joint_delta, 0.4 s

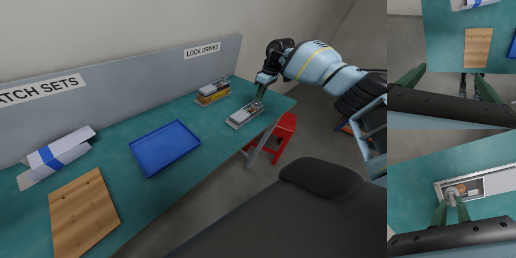R joints 119 65 -81 62 -94 96 -13, 551 -585 81, 1 1 -100, -18 98 0, 22. L joints 19 127 33 112 130 -90 37, 403 338 273, 0 0 -100, 0 -100 0, 110. Torso joints 347. Base. Head -28 46. Camera 206 -38 429, 62 -32 -72, -46 -89 0

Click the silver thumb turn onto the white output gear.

R569487519495480590504545 L500500500500500500500500 B500500500
